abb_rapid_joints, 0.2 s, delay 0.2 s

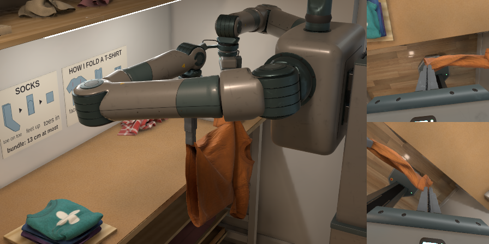R joints 89 48 -81 142 -84 96 65, 388 -195 291, 0 -1 -100, 49 -87 1, 4. L joints 82 23 -82 134 -92 99 110, 389 55 251, 0 -1 -100, -1 -100 1, 2. Torso joints 798. Base. Camera -301 1328 892, 45 -81 -37, -87 -49 -1
T_ROB_R: MoveAbsJ [89.2,47.6,-81.2,142.2,-83.9,95.7,65.3], vmax, fine, tool0;
T_ROB_R: g_MoveTo 3.6;
T_ROB_L: MoveAbsJ [81.9,22.8,-82.0,133.9,-92.1,98.6,109.8], vmax, fine, tool0;
T_ROB_L: g_MoveTo 1.9;
Set_torso [797.6];
Set_base [0.0,0.0,0.0];

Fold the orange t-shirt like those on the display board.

T_ROB_R: MoveAbsJ [89.3,47.7,-81.0,142.5,-83.5,95.5,65.6], vmax, fine, tool0;
T_ROB_R: g_MoveTo 5.9;
T_ROB_L: MoveAbsJ [82.0,22.7,-81.9,134.4,-91.9,98.7,110.3], vmax, fine, tool0;
T_ROB_L: g_MoveTo 0.0;
Set_base [1.3,-1.5,0.0];
